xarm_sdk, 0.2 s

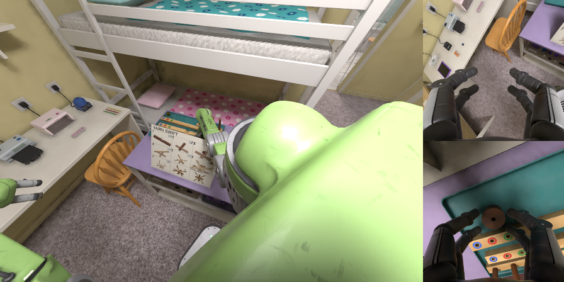R 520 -514 43, 0 1 -100, 100 2 0, 47, tips 18 -32 147, 18 31 146, -18 32 147, -18 -31 147. L 600 194 448, 57 0 -82, -54 -75 -38, 56, tips 18 36 146, 18 -36 146, -18 -36 146, -18 36 146. Base. Head -50 52. Camera 82 -59 859, 39 -47 -79, -77 -64 0
right.set_servo_cartesian([520.0, -514.2, 43.3, -179.8, -0.4, 91.3])
right.set_gripper_position(317)
right.move_thumb(18.4, -31.6, 146.8)
right.move_index(18.4, 31.4, 146.5)
right.move_middle(-18.4, 31.7, 146.7)
right.move_ring(-18.4, -31.3, 146.7)
left.set_servo_cartesian([600.0, 193.6, 448.3, -155.2, -25.4, -47.0])
left.set_gripper_position(374)
left.move_thumb(18.4, 35.6, 146.3)
left.move_index(18.4, -36.0, 146.1)
left.move_middle(-18.4, -36.0, 146.1)
left.move_ring(-18.4, 35.9, 146.1)
base.move(0.0, 0.0, 0.0)
head.move(-50.2, 52.0)

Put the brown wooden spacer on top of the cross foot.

right.set_servo_cartesian([519.1, -515.9, 27.8, -180.1, -0.1, 94.8])
right.set_gripper_position(324)
right.move_thumb(18.4, -32.0, 146.9)
right.move_index(18.4, 32.2, 146.6)
right.move_middle(-18.4, 32.5, 146.8)
right.move_ring(-18.4, -31.6, 146.7)
left.set_servo_cartesian([600.2, 193.7, 448.1, -155.1, -25.4, -47.0])
left.set_gripper_position(376)
left.move_index(18.4, -36.3, 146.1)
left.move_middle(-18.4, -36.3, 146.1)
left.move_ring(-18.4, 36.3, 146.1)
base.move(-0.1, 0.0, 0.0)
